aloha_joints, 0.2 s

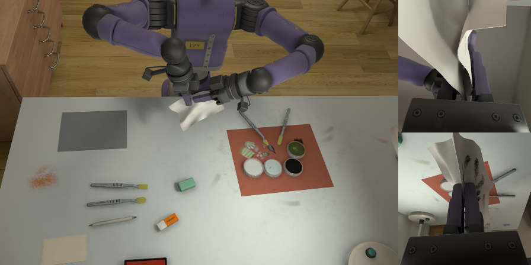R joints 131 41 -103 108 -64 74 165, 371 -65 186, 10 26 -96, -98 20 -5, 2. L joints 111 37 -92 96 -36 53 122, 375 -40 211, -15 -84 -53, 98 -20 4, 14. Torso joints 244. Camera 983 -156 958, -54 12 -83, 8 99 9
[1.936, 0.642, -1.604, 1.671, -0.625, 0.927, 2.131, 0.20, 2.289, 0.714, -1.801, 1.878, -1.108, 1.300, 2.877, 0.03, 0.244]

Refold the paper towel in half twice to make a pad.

[1.942, 0.655, -1.602, 1.676, -0.624, 0.933, 2.132, 0.58, 2.289, 0.714, -1.801, 1.878, -1.108, 1.300, 2.877, 0.00, 0.244]
